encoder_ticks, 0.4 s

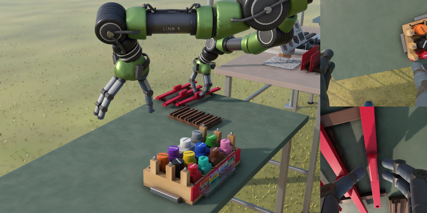R joints 67 17 60 21 -41 160, 326 -693 822, 10 9 -99, -57 82 2, 27, tips 0 -22 145, 12 22 147, -12 22 147. L joints -8 60 30 20 -115 32, 736 87 1092, 17 -2 -99, -92 -36 -15, 126, tips 0 75 145, 12 -74 147, -12 -74 147. Torso joints 769. Base. Camera 829 1111 1529, -16 -91 -39, -98 18 -1
2815,2240,2727,2287,1585,3864,27,0,-22,145,12,22,147,-12,22,147,1952,2736,2390,2279,736,2414,126,0,75,145,12,-74,147,-12,-74,147,769,0,0,2048

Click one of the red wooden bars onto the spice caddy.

2815,2242,2713,2291,1596,3857,24,0,-21,145,12,21,147,-12,21,147,1952,2736,2389,2279,736,2414,126,0,75,145,12,-74,147,-12,-74,147,769,0,0,2048
